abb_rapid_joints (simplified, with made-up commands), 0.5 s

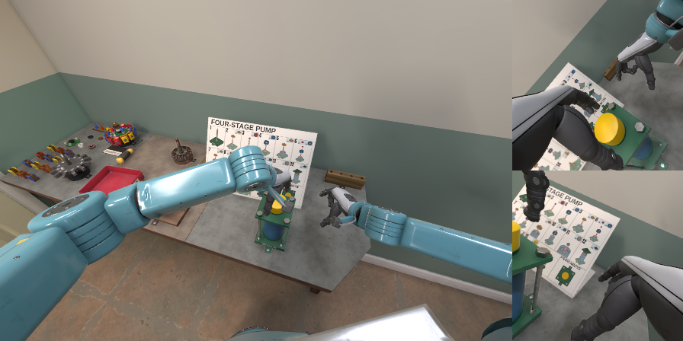R joints 3 65 -37 123 0 -48 95, 417 -300 142, 27 26 -93, 92 -34 17, 62, tips 15 -5 124, 15 99 125, 6 43 74. L joints 68 2 -80 92 40 -72 44, 421 -136 234, -1 0 -100, -72 70 1, 87, tips 15 3 125, 23 -98 125, 6 -100 125. Torso joints 424. Base. Camera 113 -16 682, 68 -14 -72, -20 -98 0
T_ROB_R: MoveAbsJ [3.2,65.0,-36.7,122.5,0.4,-47.9,95.3], v10, fine, tool0;
T_ROB_R: g_MoveTo 61.8;
T_ROB_R: Set_thumb [15.4,-5.4,124.4];
T_ROB_R: Set_index [14.9,99.3,125.3];
T_ROB_R: Set_middle [6.4,43.4,73.7];
T_ROB_L: MoveAbsJ [67.7,1.7,-80.3,92.1,40.2,-71.8,44.2], v10, fine, tool0;
T_ROB_L: g_MoveTo 87.3;
T_ROB_L: Set_thumb [15.1,3.4,124.6];
T_ROB_L: Set_index [23.4,-98.2,125.1];
T_ROB_L: Set_middle [6.3,-99.5,125.3];
Set_torso [423.7];
Set_base [0.0,0.0,0.0];

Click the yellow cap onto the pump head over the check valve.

T_ROB_R: g_MoveTo 62.2;
T_ROB_R: Set_thumb [15.5,-5.3,124.5];
T_ROB_R: Set_middle [6.5,43.4,73.8];
T_ROB_L: MoveAbsJ [69.5,8.4,-77.2,109.2,42.8,-81.8,49.6], v150, fine, tool0;
T_ROB_L: g_MoveTo 85.9;
T_ROB_L: Set_thumb [15.2,2.8,124.3];
T_ROB_L: Set_index [23.3,-97.2,125.1];
T_ROB_L: Set_middle [6.3,-97.6,125.6];
Set_base [0.1,0.0,0.0];
